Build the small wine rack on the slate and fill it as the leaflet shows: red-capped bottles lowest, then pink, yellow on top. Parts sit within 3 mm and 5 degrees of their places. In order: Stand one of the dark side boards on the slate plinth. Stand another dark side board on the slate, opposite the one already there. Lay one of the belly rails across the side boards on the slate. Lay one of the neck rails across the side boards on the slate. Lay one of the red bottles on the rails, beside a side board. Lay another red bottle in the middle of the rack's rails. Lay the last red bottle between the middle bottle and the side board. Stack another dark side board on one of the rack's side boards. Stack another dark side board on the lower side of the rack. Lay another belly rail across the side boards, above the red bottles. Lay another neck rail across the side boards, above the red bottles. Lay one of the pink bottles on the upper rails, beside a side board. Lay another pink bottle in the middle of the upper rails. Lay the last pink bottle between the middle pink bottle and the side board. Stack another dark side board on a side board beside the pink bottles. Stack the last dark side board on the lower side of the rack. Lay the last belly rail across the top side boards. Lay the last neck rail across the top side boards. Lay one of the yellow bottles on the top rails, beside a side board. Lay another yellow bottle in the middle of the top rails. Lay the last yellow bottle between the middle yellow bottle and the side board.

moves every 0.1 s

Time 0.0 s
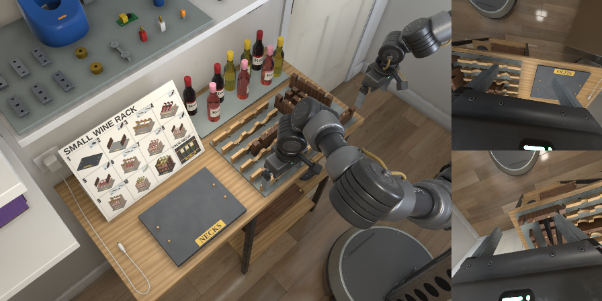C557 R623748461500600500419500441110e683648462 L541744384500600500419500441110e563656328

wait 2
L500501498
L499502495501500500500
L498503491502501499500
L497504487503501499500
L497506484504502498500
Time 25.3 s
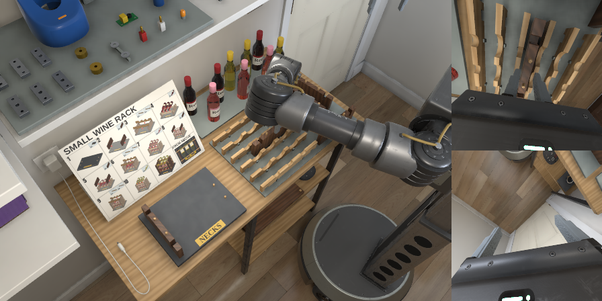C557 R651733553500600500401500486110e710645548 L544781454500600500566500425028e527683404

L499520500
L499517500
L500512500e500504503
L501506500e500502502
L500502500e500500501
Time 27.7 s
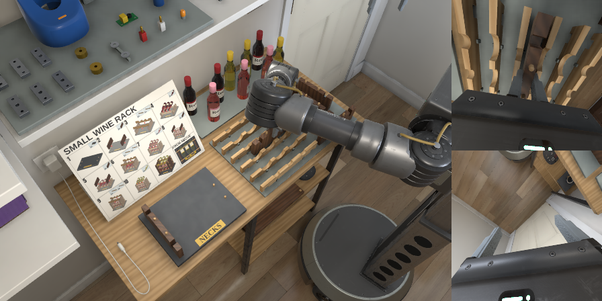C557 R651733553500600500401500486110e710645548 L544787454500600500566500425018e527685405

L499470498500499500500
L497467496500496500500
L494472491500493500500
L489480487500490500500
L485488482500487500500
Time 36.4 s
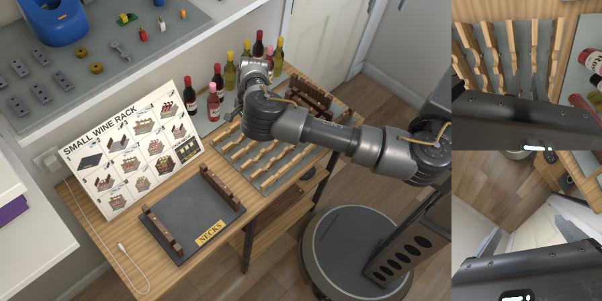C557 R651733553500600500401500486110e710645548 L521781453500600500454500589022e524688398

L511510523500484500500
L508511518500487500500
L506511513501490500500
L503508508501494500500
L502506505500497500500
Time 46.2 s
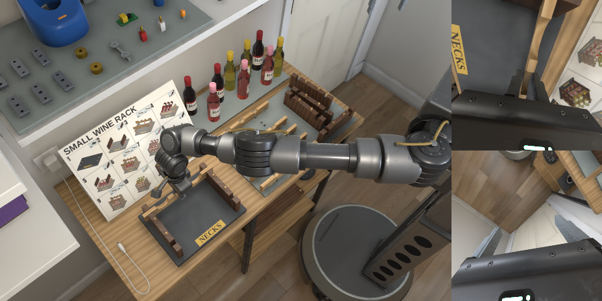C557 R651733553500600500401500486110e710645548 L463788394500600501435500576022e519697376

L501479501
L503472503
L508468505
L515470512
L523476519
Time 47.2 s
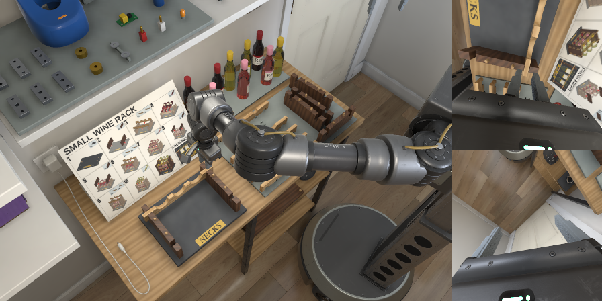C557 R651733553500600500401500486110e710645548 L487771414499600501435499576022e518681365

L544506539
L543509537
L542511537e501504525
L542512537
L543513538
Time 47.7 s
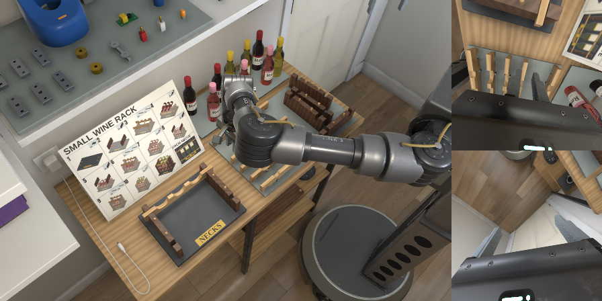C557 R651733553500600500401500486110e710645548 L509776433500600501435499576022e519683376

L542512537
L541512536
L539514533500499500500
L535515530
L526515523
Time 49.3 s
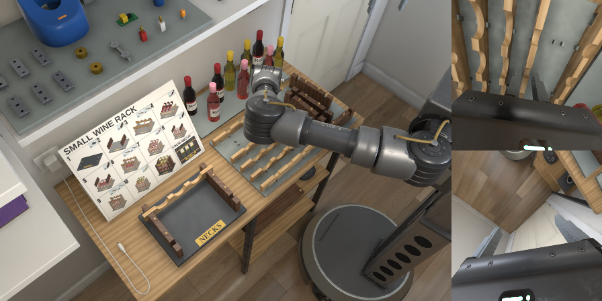C557 R651733553500600500401500486110e710645548 L534791453501600499435501576022e525695399

L501522501
L501523499
L500517500
L499512499
L500506500
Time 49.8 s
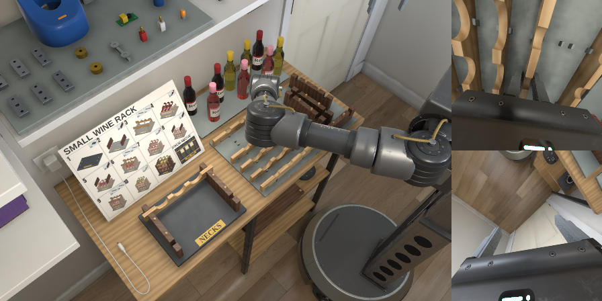C557 R651733553500600500401500486110e710645548 L534800453501600499435501576022e526701401

L500503500
hold
L500500500
L500500500500500500478
hold
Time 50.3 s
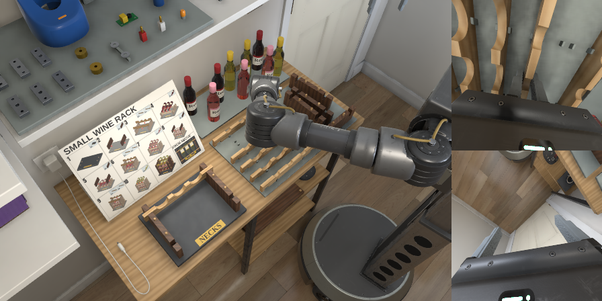C557 R651733553500600500401500486110e710645548 L534800453501600500435501576018e526702401

hold
hold
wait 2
L500497500
L500494499
L500487499
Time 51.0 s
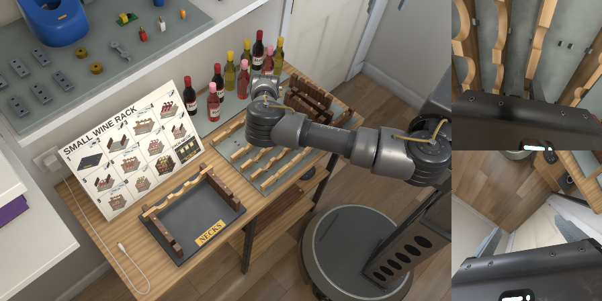C557 R651733553500600500401500486110e710645548 L534799453501600500435501576012e526701400

L499480497
L495471491
L491465485
L487461476e490469473
L484461470e491463469
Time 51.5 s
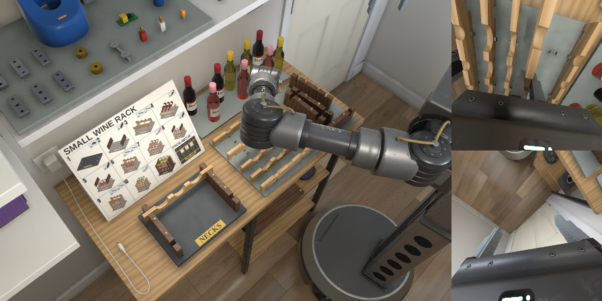C557 R651734553500600500401500486110e710645548 L530783446500600500435500576012e522691393

L480465464e492465463
L478468461e494470459
L476476456
L475482455500500500500
L474490453
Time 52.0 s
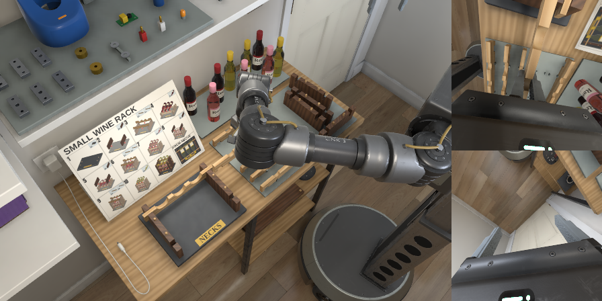C557 R651733553500600500401500486110e710645548 L517770425501600500435500576012e519678371

L473495451
L473499451
L473500451e505498459
L473500451
L473499452
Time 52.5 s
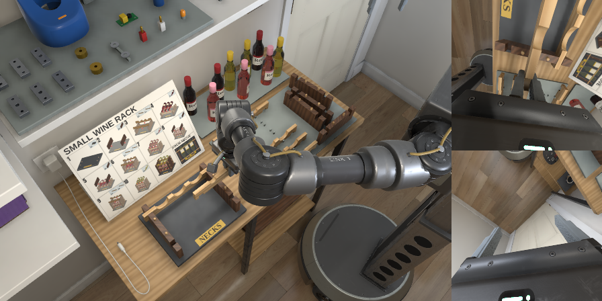C557 R651733553500600500401500486110e710646548 L503769401501600500435500576012e520678349

L473499451
L473500451
L473502452
L476504456
L479508462e505504485
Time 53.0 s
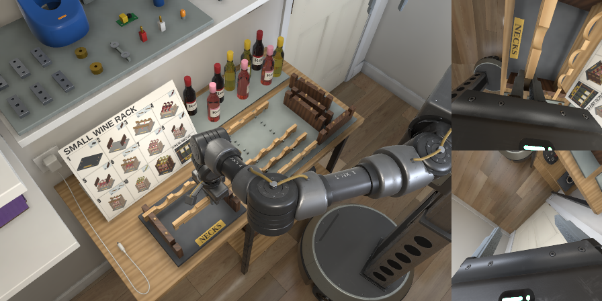C557 R651733553500600500401500486110e710645548 L489770378501600500435500576012e524680334

L483513469e503506490
L488516478e502508493
L492517487500500501500
L496513493
L498507497
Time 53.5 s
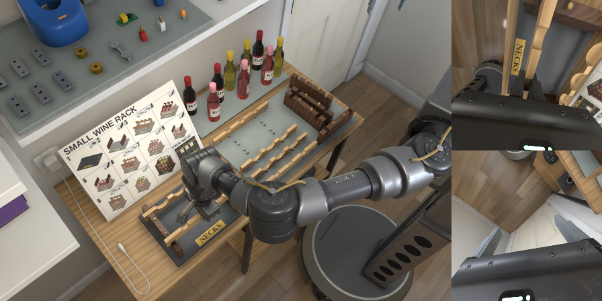C557 R651733553500600500401500486110e710646548 L484778369500600500435500576012e524683331

L500503499
hold
hold
hold
L501502501500500500509
L502504502
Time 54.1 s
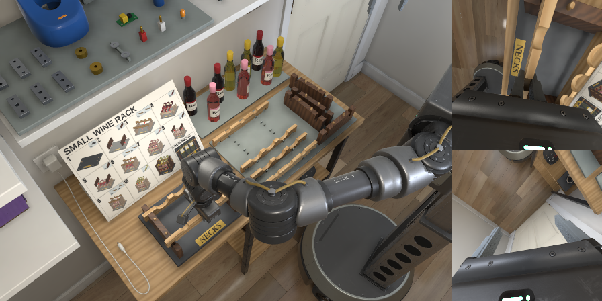C557 R651733553500600500401500486110e710645548 L484779369500600500435500576012e524684331

L502504501
L501504500500501500509
L500506500501501499509
L500509500501500499509
L500511500501500499500
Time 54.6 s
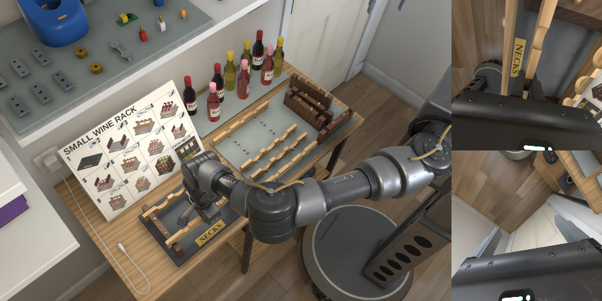C557 R651733553500600500401500486110e710645548 L484783369501600501436500577012e524686332

L500511499502500499500
L500508499502500498509
L500506500
L500503500501500499509
L501502501
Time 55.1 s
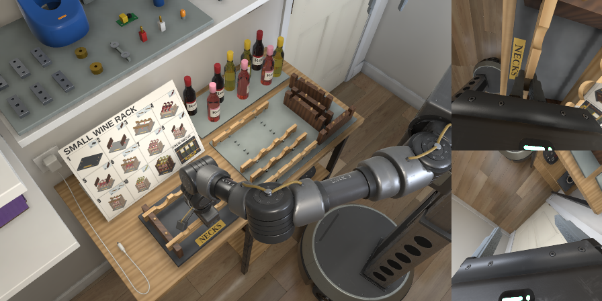C557 R651733553500600500401500486110e710645548 L484786369504600504436500577012e524688333

L502501501
L502501502
L502502501500500499500
L501502500
L499503499500500500500
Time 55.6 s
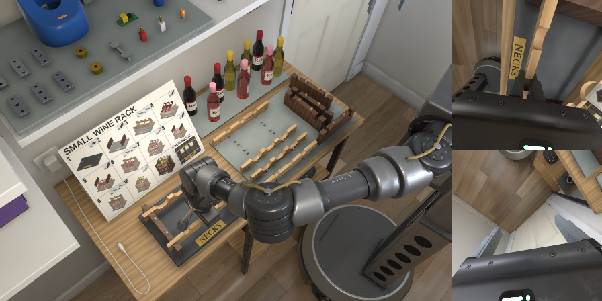C557 R651733553500600500401500486110e710645548 L485787370504600503436500577012e523688333

L499503498499500501500
L499503499
L500502500499500502500
hold
L501500501499500501500
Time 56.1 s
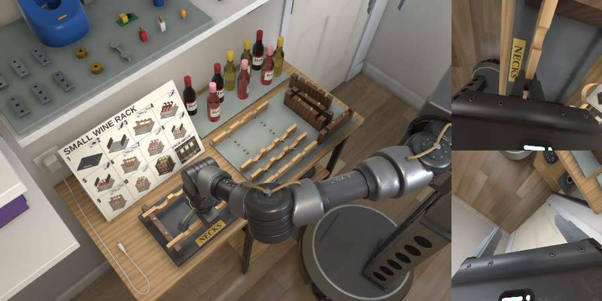C557 R651733553500600500401500486110e710645548 L484788369502600502436500576012e523689333

L502500502
L502501502
L501502500499500501500
L500503500
L500504499
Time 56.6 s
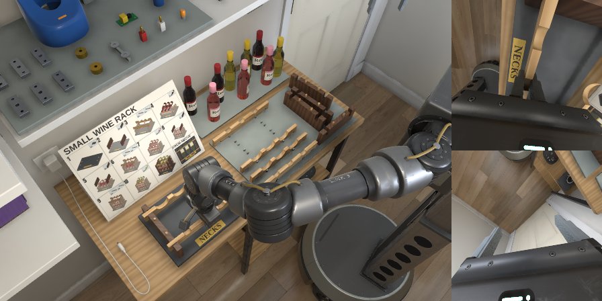C557 R651733553500600500401500486110e710645548 L485789370501600501436500576012e523689333

L499504499500500501500
L499503499
hold
hold
L500501500499500500510
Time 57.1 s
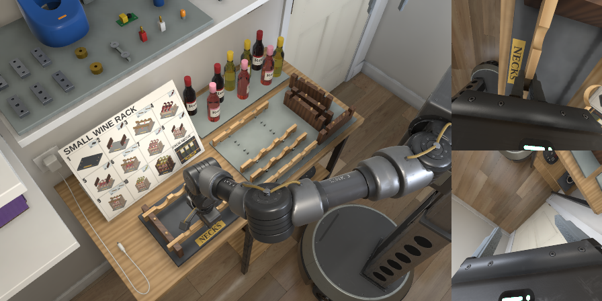C557 R652733553500600500401500486110e710645548 L484790370500600501436500576012e523690334

hold
hold
hold
hold
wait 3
L500497500500500500526
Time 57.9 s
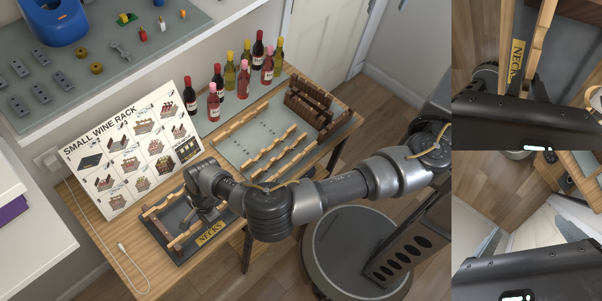C557 R651733553500600500401500486110e710645548 L484790370500600500436500576022e523690334

L500494500
L500486500
L501479500
L501470504501502500500
L500466509502503501500
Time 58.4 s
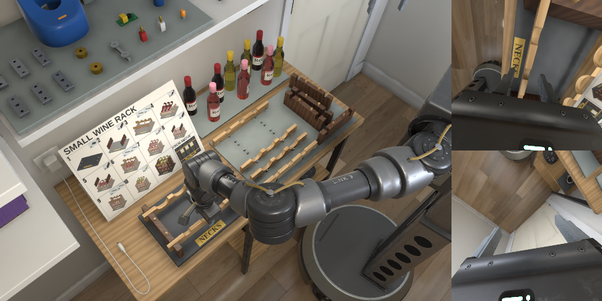C557 R651733553500600500401500486110e710645548 L484780371500600501437499577048e524686332

L500467518503506503500
L501473527503509504500e500484502
L502478537504512505500
L501482545505514506500
L502486550506516507500
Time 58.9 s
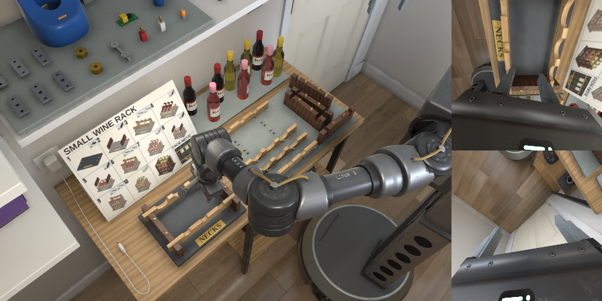C557 R651733553500600500401500486110e710645548 L485768388492599509453488587048e524680333

L502486553506517509500
L502486552506517509500
L502485552506517510500
L502486553505517510500
L502486553505516511500e495491523
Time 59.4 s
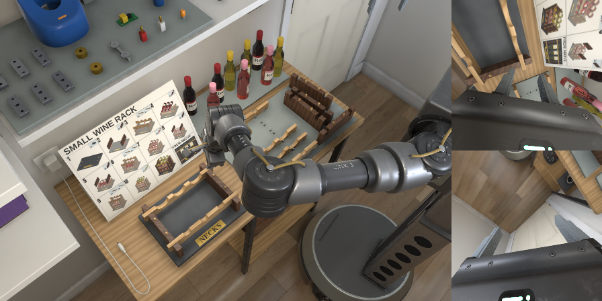C557 R651733553500600500401500486110e710645548 L487761414481596522484474595048e521677343

L502485553504516511500e495491526
L502485552504516511500e496493525
L502485553504516512500
L502485552503515513500
L502485552503515513500
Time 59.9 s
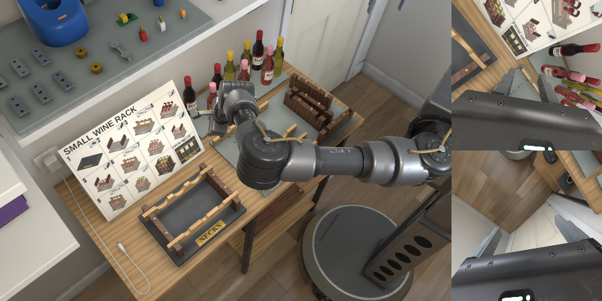C557 R651733553500600500401500486110e710645548 L489754441469588535516468593048e520674357

L502485553502515513500
L502485552502515513500
L502484552502514514500
L502485551502514515500e502495535
L503485553501514515500e504494538
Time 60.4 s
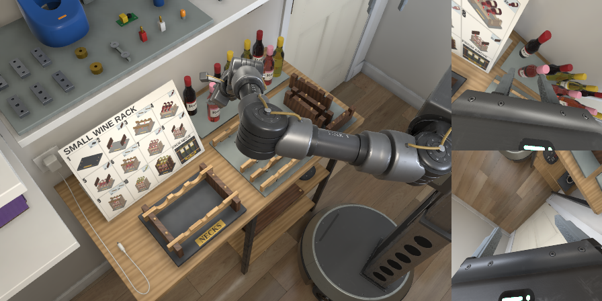C557 R651733553500600500401500486110e710645548 L491746467460579547547473584048e520672374

L503486552501513515500e506494538
L502488552501513516500e506500538
L502492551500512516500e508502538
L502497549500511516500
L502502546500510515500
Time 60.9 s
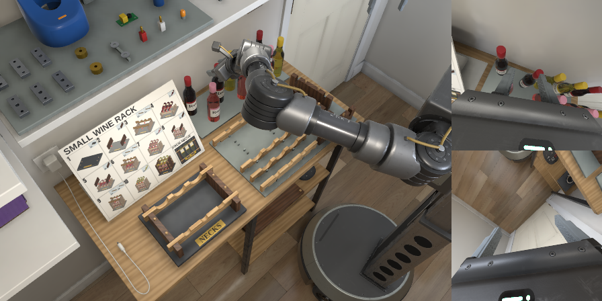C557 R651733553500600500401500486110e710645548 L493742494451566557569489572048e524672394

L502507540499509513500
L502510531499507510500
L501510522500505508500
L500509513500503505500
L500506507500501503500
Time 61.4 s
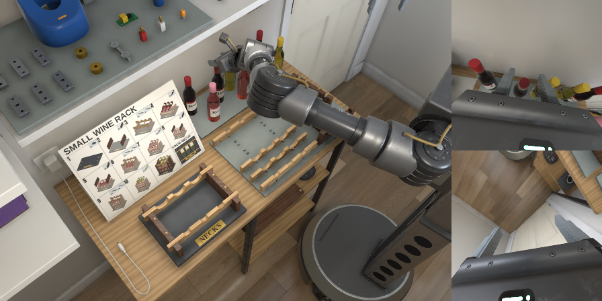C557 R651733553500600500401500486110e710645548 L494747506448560561576500565048e528677406

hold
hold
hold
L500502500501500500490
L500505500
L500511500501501500500
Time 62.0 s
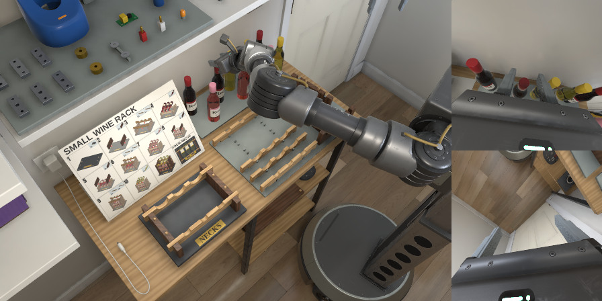C557 R651733553500600500401500486110e710645548 L494748507448559562576500565038e529679407

L500515500
L500519500
L500518500
L500513500
L500508500
